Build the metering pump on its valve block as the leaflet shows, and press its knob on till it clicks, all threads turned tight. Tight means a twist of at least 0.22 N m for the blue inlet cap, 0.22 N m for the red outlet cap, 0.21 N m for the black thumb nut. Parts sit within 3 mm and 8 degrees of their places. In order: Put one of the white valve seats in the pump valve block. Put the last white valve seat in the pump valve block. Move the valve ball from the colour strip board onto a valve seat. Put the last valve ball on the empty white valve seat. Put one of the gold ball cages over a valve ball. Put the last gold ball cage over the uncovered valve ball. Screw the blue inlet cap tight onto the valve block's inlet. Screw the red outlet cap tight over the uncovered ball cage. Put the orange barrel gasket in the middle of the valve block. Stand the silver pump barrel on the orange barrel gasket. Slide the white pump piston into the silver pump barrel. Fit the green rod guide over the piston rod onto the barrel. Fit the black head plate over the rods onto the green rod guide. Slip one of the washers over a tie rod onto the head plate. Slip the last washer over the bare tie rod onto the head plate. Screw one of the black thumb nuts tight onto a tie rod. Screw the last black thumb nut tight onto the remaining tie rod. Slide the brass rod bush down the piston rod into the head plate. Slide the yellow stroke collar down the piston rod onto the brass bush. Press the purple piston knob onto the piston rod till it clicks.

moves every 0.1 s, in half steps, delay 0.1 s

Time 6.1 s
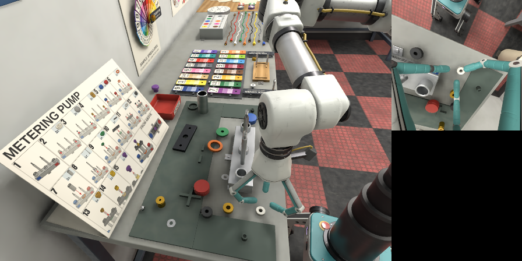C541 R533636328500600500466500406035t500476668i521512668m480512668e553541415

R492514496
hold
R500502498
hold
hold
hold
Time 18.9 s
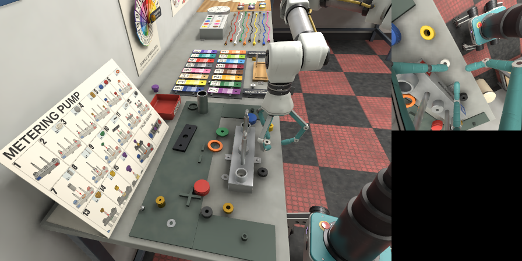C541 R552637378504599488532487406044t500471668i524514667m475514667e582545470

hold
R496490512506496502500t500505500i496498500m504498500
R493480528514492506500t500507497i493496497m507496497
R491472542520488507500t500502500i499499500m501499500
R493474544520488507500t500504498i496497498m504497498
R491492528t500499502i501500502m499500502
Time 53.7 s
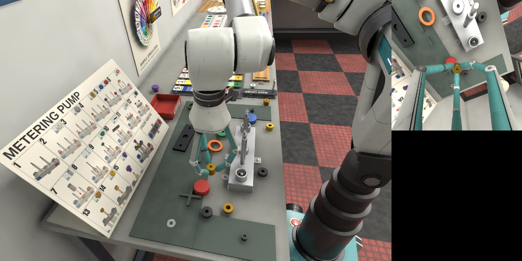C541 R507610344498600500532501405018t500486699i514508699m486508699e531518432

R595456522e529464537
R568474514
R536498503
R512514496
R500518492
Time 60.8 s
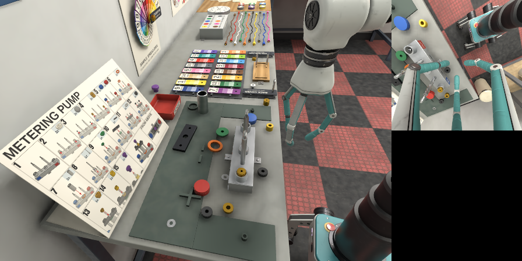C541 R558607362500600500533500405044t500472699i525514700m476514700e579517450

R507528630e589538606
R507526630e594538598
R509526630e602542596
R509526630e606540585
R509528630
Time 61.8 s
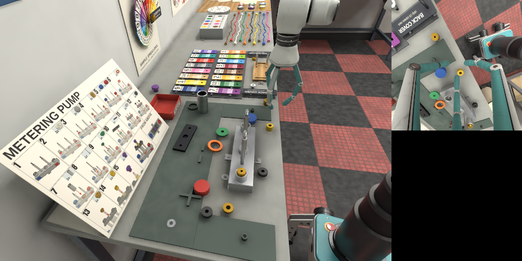C541 R560619418500600499533499405044t500472699i525514700m476514700e620534486

R509524614e591530526
R506520596
R501524560
R495528524
R494524500
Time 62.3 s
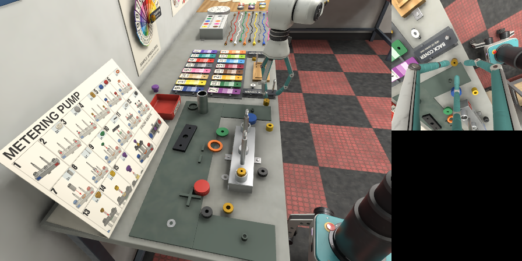C541 R562624440500600500533500405044t500472699i525514700m476514700e637540491

R494516492
hold
hold
hold
hold
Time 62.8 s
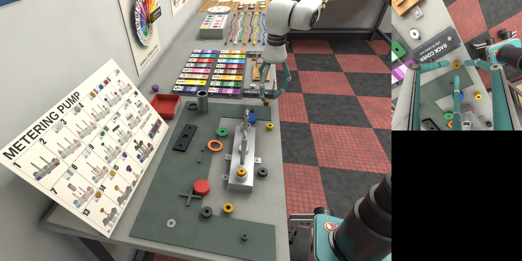C541 R561628441500600500533500405044t500472699i525514700m476514700e636541491

R500516496t500504500i496497500m505497500
R500534498
R502540498t500504500i496498500m505497500
R502530498t500504500i495498500m505497500
Rt500504500i495498500m505497500
R500504496t500504500i496497500m505497500
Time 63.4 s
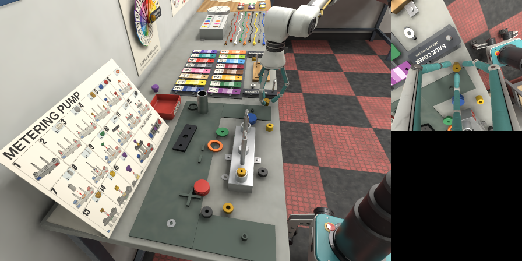C541 R561634441500600500532500405030t500478699i519511700m483510700e635544492

Rt500504500i496497500m505497500
Rt500504500i496497500m505497500
Rt500504500i496498500m505497500
R502498498t500501500i497499499m503498499
Rt500505498i492496497m508495496
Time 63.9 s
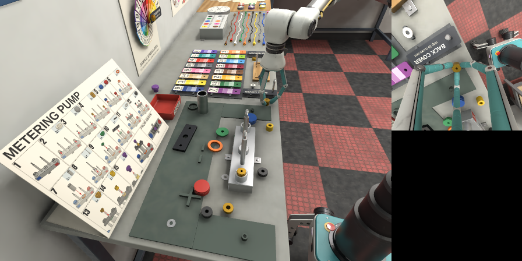C541 R561634441500600500533500405020t500482700i514508700m487508701e635544492

Rt500506497i491495496m510494495
Rm509495496
Rt500506498
R498488494t500506499
R496470488m508495497
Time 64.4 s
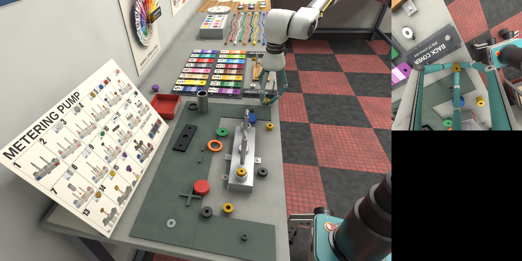C541 R561635441500600500533500405018t500483698i514508699m488507699e635544492

R485452472e482474494
R473442451e458464489
R460438429e431458478
R448440411e413458470
R442440401e401460460
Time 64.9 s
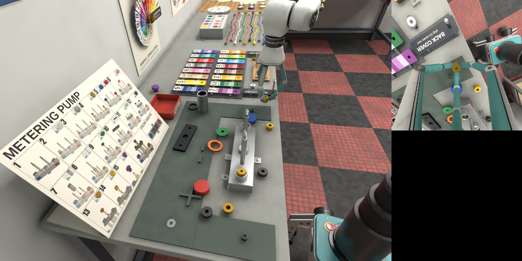C541 R556625433500600500532500405019t500482699i514508699m488507699e628539490

R441440395e401458454
R441440395498500500500e405458448
R441440395e409456442
R441440397
R441440397
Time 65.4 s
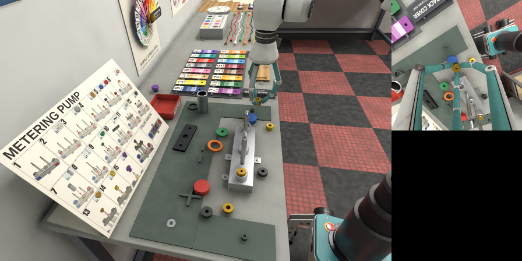C541 R543613412500600500533500405018t500482699i514508699m488507699e607530479

R448446405
R454452417
R465472439
R477496461i492495497
R489514478e486502488
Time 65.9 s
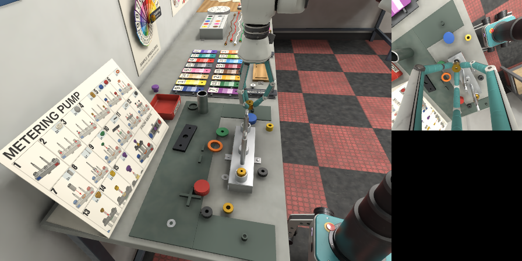C541 R533604394500600500533500405018t500482699i514507699m488507699e590523465

R496516490e494504496
R498512494
R500506496
hold
hold
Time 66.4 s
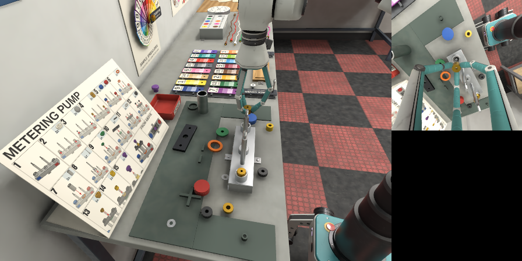C541 R532607393500600499533500405019t500482699i514507699m488507699e589524465

hold
R502522498
R500544498
R502560500502500500500
R500558498
R502546498
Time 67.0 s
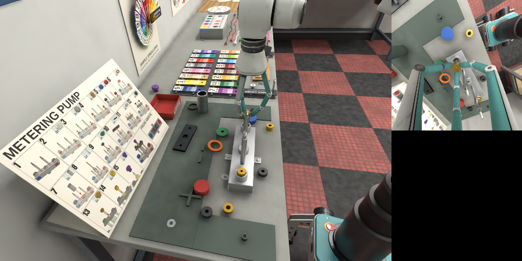C541 R532613393500600500533500405019t500482699i514507699m488507699e588527465

R502534496
R502524498
R502520498
R502514498
hold
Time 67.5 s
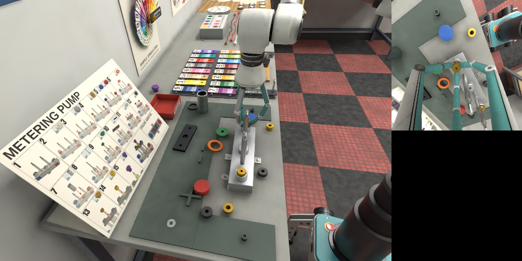C541 R532621394500600500533500405018t500482699i514507699m488507699e586532465

hold
hold
R500498498t500503499i496498499m503498499
Rt500501500i499500500m500500501
Rt500499500i501500500m499501500
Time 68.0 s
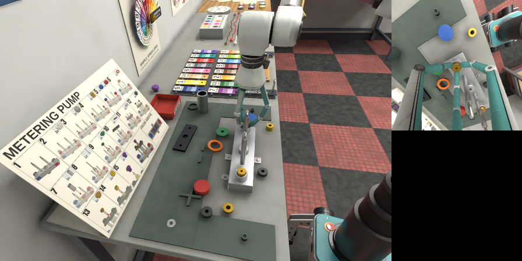C541 R532622394500600500533500405019t500482699i515507699m489507699e586532465

Rt500498500i501501500m498501500
Rt500497500i502501500m498501499
R502494498500502500500t500497500i502501500m498501500
R504484502502516500500t500492500i507505500m490505500
R508472510504530502500t500487500i512507500m486508500e512478504
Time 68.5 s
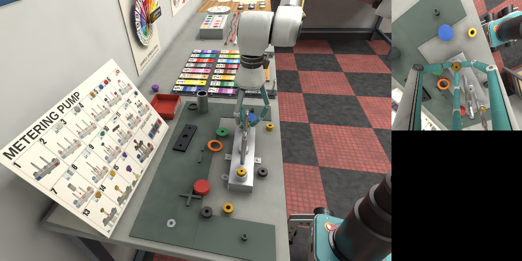C541 R532622394500600500532500405026t500478699i517509700m485509699e586532465

R514472520506542502500t500483500i515509500m483510500e520472510
R519478530506548502500t500490500
R523490535506548502500
R523498539506548502500
R523502539508548502500
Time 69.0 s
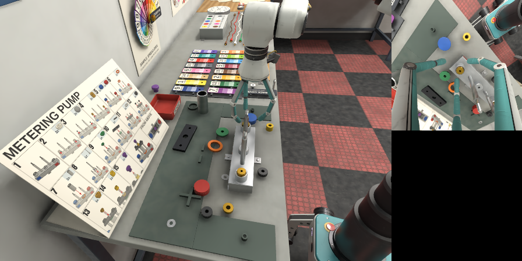C541 R535618399499600504502504400063t500462699i533518700m467519699e590527467

R523502539508548502500i500501500
R521504540508548502500
R521506540506548502500e524494515
R521512538506548502500
R521516536506550502500
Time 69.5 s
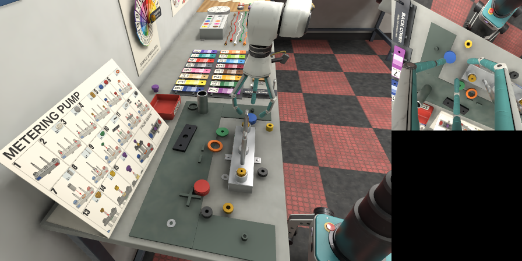C541 R539619408500600509468508405064t500462699i533519700m467519699e595527471

R517524528508548502500
R512532520508546500500
R502538512506532500500
R494536506
R492528502
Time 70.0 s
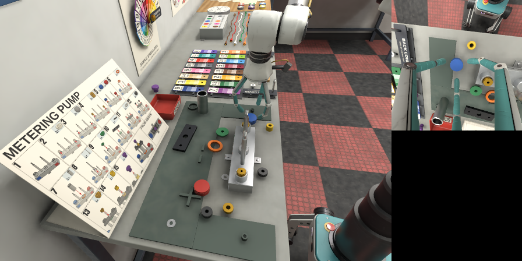C541 R542625414503599513441512420064t500462699i533519700m467519699e597528472

R494516500
R496506500
hold
hold
hold
R506518498508500508500t500505500i496497500m504497500
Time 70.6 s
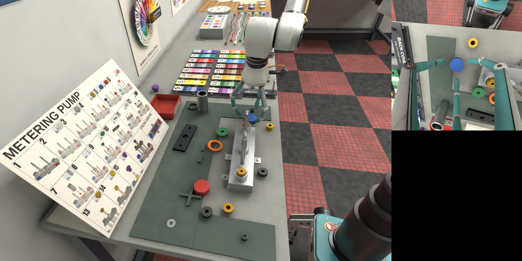C541 R540628415503599513440512421064t500462699i533519700m467519699e595530472

R508534498514500512500
R508538496514500512500t500505500i496497500
R504528498t500505500i495498500m504498500
Ri495498500m504498500
Rt500505500i495497500m504498500
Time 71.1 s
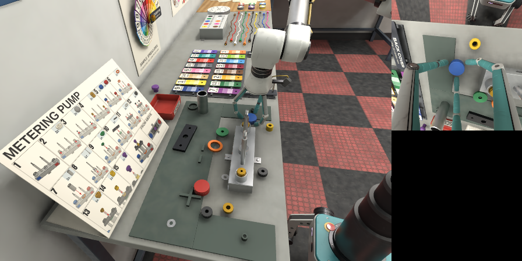C541 R541634415497598520440514422048t500470699i526515700m473516699e593533471

R502500498t500504500i496497500m504498500
Rt500504500i496497500m504498500
Rt500504500i495497500m504498500
Rt500501500i498499500m501499500
Rt500505499i493496498m507496498
Rt500509497i488493495m512493496
Rt500511497i486492495m515492496
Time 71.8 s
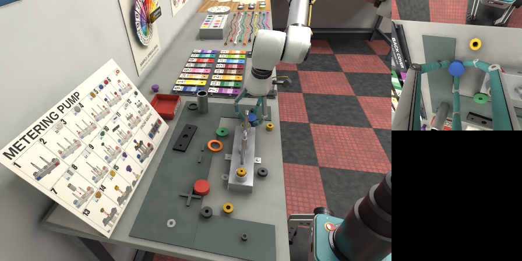C541 R541634415497598520440514422039t500474699i521512700m477513699e593533471

Rm514492496
R502486498e506490502
R502466498e512478504
R500438498498500500500e522464507
R500410498496500500500e530454507
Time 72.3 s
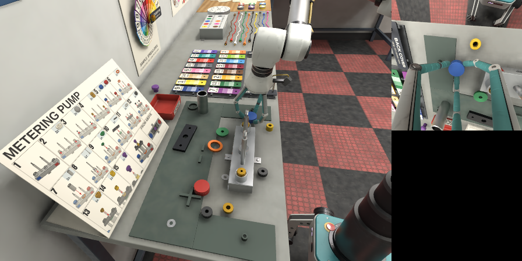C541 R541631415497598519440514421038t500475699i521512699m477514699e594530471

R504392490494502500500
R509382474494502498500
R519392444494502498500
R526416413494500498500
R535442389494500498500e469456455
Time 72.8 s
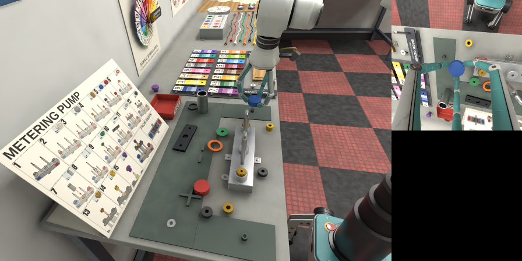C541 R543609408497599515439510422038t500475699i521512699m477514699e598519470

R541458377494500498500e461460449
R541466371492500498500e457462441
R539468369492502498500
R521470371492502498500
R495468374492502498500
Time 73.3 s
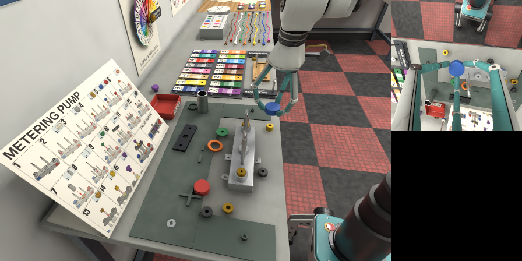C541 R551602383498599511439507421038t500475699i521512699m477514699e588511456

R463468381492500498500e442488419
R433468390492500498500m513491496e442496417
R416468400492500498500e446502419
R406468404492502500500e448508419
R406476408492502500500e450514419
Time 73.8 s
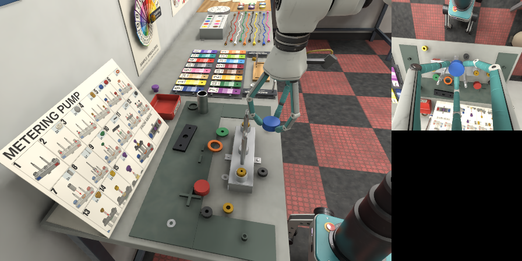C541 R540596362500600506438505421038t500475699i521512699m477513699e578509442

R408488410492502500500e452520419
R424512426492500500500
R449540449
R471556475496500502500
R488554490
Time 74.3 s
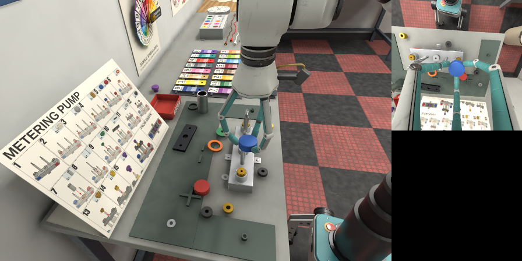C541 R524599346501600501438501422038t500475699i521512699m477513699e567515425

R492538498
R494524498
R496512498
R498508498
hold
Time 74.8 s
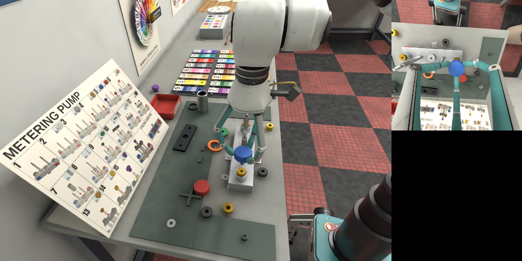C541 R522605346500600500438500422038t500475699i521512699m477513699e566518425

hold
hold
R502520498
R502542498
R502560498e490528500
R500564498e490526498
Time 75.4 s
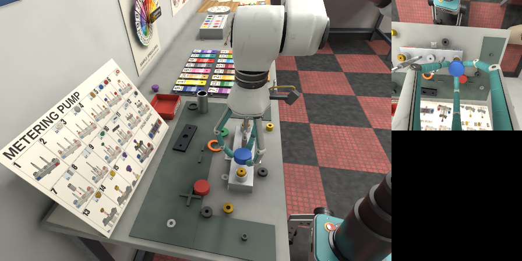C541 R522608346500600500438500422038t500475699i521512699m477513699e565520426

R502554496
R502544496
R502534496
R500526498498502500500
R502516498498512500500
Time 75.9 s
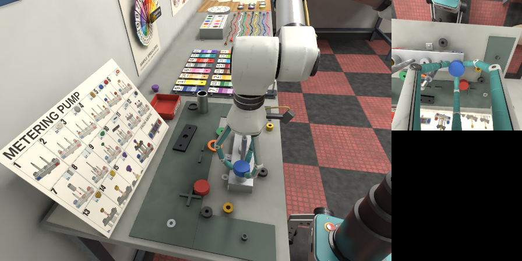C541 R522620346500600500438500422038t500475699i521512699m477513699e563525425

R502508498500528500500
R500502498500560500500
R500502498500592500500e504482494
R500500498500616500500
R500500498500620500500i486494496m511490496
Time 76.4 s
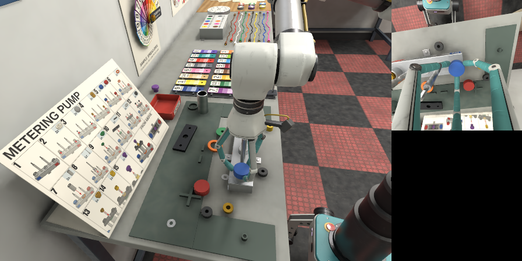C541 R522621346500600500414500449038t500475699i522511699m478514699e564523424

R500502498500588500500
R500500498500550500500e504488496
hold
hold
hold
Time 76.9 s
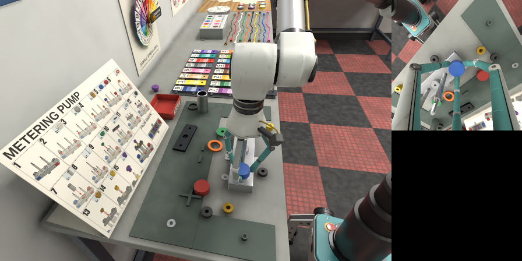C541 R522621346500600500400500494038t500475699i522512699m478513698e564521423

hold
R502498500500498500500t500505499i493497498m506495499
R502496500500494500500t500499500i500499500m500500501
R502494500500484500500i501500500m499500500
R502496498500474500500t500498500i501501500m498501500
R502496498500464502500t500498500i501501499m498501499
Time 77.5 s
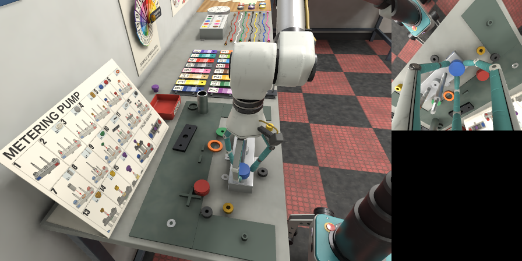C541 R522621346500600500400500491041t500473699i524513700m477514699e564520423

R496498496500462502500t500497500i501501500m498501500
R468498487500470500500t500496500i505503500m497502500
R445498473t500496500i504503500
R475500453i503502500m497501501e485510454
R527498443t500506500
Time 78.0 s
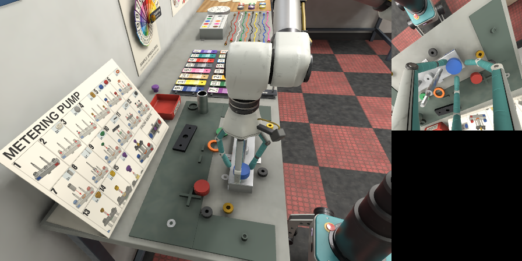C541 R518621345501600500405501469058t500457700i528516700m473516699e562525419

R573498470t500515499
R590500518t500513499
R560498571t500502500
R518500598t500498500m503491499e530494585
R464500581m506478498e515506550
